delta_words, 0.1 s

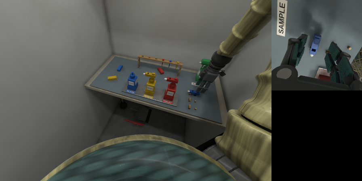R 449 538 490, 0 100 0, -35 0 -94, 56. Camera 643, 0 76 65, 100 0 0

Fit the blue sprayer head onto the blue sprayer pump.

R right 1 down 29 away 2 tipaway 0 close 7
